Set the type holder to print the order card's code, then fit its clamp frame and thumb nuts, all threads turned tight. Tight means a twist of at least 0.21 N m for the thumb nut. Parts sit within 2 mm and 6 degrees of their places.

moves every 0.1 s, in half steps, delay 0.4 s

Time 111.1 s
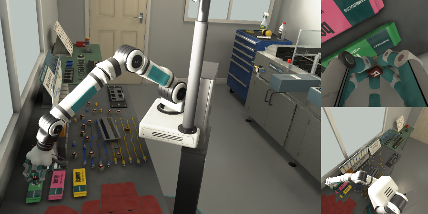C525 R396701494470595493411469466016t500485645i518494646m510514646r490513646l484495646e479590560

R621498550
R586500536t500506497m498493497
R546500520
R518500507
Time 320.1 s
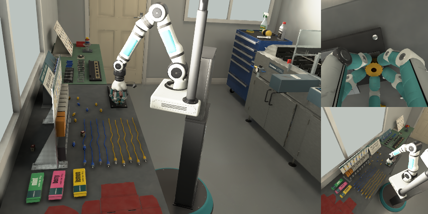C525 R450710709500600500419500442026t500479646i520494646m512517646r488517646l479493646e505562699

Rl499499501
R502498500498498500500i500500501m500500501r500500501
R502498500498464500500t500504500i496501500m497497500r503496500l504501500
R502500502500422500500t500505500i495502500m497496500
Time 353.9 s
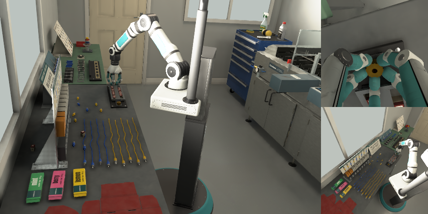C525 R432711789500600499552499414023t500480646i518494646m512516645r489516646l482495645e491584736

R502504498500608500500m492496496l508501496
R502506498500610500500
R502506498502610500500m491497496l509500496
R502504500502608500500
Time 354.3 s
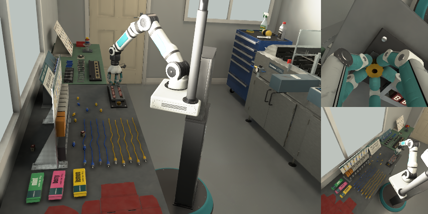C525 R432711789500600500480500402023t500480646i518494645m513514645r489516646l481495646e491584736

R502504500500600500500
R502504500500564500500
R502504498500526500500
Ri493506496r504492496
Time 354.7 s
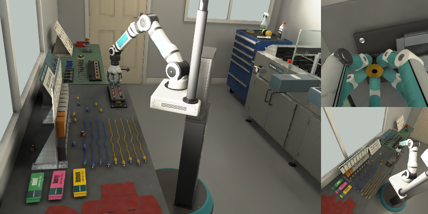C525 R432711789500600499422499438023t500480646i518494645m512515645r489516646l482495645e491584736

hold
R502498500500500500500
hold
hold
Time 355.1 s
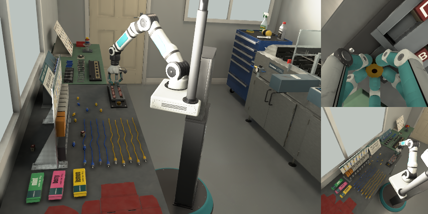C525 R432711788500600500400500491023t500480646i517493645m512516645r489516646l481495645e491584736

hold
R502498500500500500500
hold
hold
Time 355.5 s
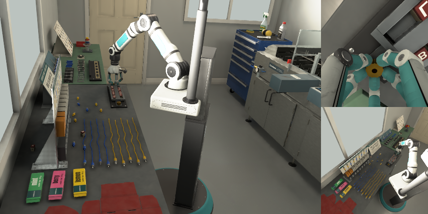C525 R432711789500600499400500491023t500480646i518494645m511516645r488516646l482494646e491584736

hold
Ri493505496m494495496l508501496
R502500500t500503499i497502498m497497498r503497498l504501498
R502502498502502502500t500499500i500499500m500500501r500500501l500500501
R502496498i501500500m500501500r499500500l499500500
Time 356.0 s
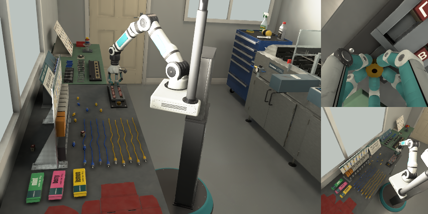C525 R432711789501600499400500490023t500480646i518495645m511516645r488516646l482494646e491584736

R502488500t500499500i501500500m500501500r499501500
R502480500r500500499
R502476502l500500499
R502482500i501500500
R502494500t500499500i502499500m501500500r499501500l499499500
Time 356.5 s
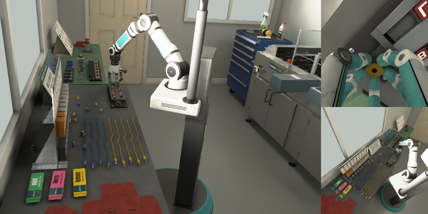C525 R432711788500600499400500491026t500479646i519494646m512517646r487517647l480494646e491584736

Ri502499501m501501501r499502501l498499501
Rt500498501
Ri501499501m501501501
hold
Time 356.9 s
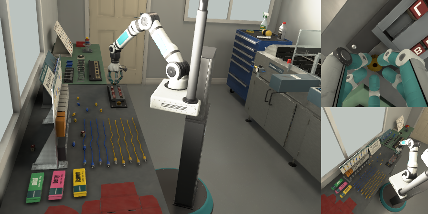C525 R432707789500600500400500491026t500479646i520494646m512517646r487517646l480494645e492582735

hold
R502498498
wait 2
R502498500500494500500t500501500
R502498500500456500500t500505500i496501500m498497500r503497500l503501501
R502498498500416500500t500506500i495502500m497496500r503496500l504501501
R502498498500396500500i495502500m497496500r503496500
R502498500500394502500t500504498i495502498m497496498r503496498l505501498
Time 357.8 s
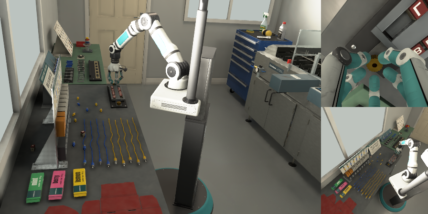C525 R432707789500600500400500491030t500477647i522493647m513518647r486518647l479493646e492582735

R502498500500394502500t500501500i498501500m499499500r501499500l502501500
R502498500500394500500l502501500
R502498500500392500500m500500501r500500501
R502498500500392500500
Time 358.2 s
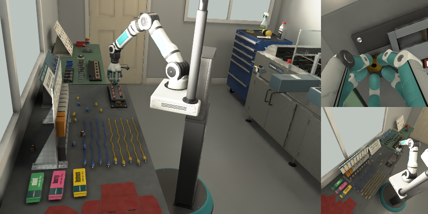C525 R432707788500600500413500452023t500481647i519494647m512516647r488516647l481494647e492582735

R502498500500394500500
R502498498500394502500
R502504498500416502500
R502512500500460500500
